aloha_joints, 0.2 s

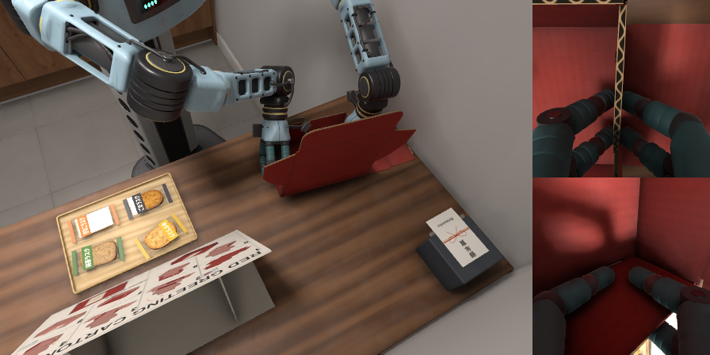R joints 83 -1 -119 82 59 -93 129, 479 -55 38, 43 -51 -74, 65 -40 65, 11, tips 19 -13 131, 19 14 131, -19 14 131, -19 -14 131. L joints 79 20 -103 55 91 -69 -88, 586 157 23, 2 -2 -100, 55 84 0, 0, tips 18 5 129, 19 -10 132, -19 -10 131, -19 4 129. Torso joints 692. Base. Camera 731 -418 774, -30 40 -87, 77 64 3
[1.380, 0.351, -1.792, 0.956, 1.588, -1.204, -1.528, 0.00, 0.018, 0.005, 0.129, 0.019, -0.010, 0.132, -0.019, -0.010, 0.131, -0.019, 0.004, 0.129, 1.449, -0.024, -2.076, 1.439, 1.024, -1.627, 2.259, 0.10, 0.019, -0.013, 0.131, 0.019, 0.014, 0.131, -0.019, 0.014, 0.131, -0.019, -0.014, 0.131, 0.692, 0.000, 0.000, 0.000]

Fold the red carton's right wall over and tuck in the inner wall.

[1.375, 0.344, -1.793, 0.940, 1.589, -1.206, -1.536, 0.00, 0.018, -0.003, 0.126, 0.019, 0.002, 0.128, -0.019, 0.001, 0.127, -0.019, -0.004, 0.125, 1.420, -0.045, -2.101, 1.391, 1.003, -1.623, 2.277, 0.13, 0.017, -0.013, 0.131, 0.019, 0.017, 0.132, -0.019, 0.014, 0.131, -0.019, -0.015, 0.132, 0.691, 0.000, 0.000, 0.000]
